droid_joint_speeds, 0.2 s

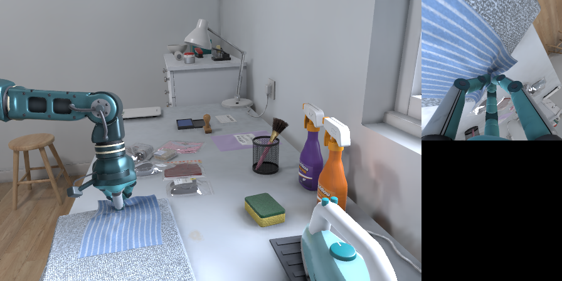R joints 49 -7 90 -12 -81 -98, 272 -153 54, 30 36 -88, 56 68 47, 0, tips 0 -10 153, 5 3 155, -5 3 154. Torso joints 804. Camera -171 -767 453, 75 57 -34, 59 -81 -4

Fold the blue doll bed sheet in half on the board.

[0.45, 0.07, -0.11, 0.13, 0.11, -0.45, 0.65, 0.000, 0.000, 0.000, 0.000, 0.000, 0.000, 0.000, 0.000, 0.000, 0.000]
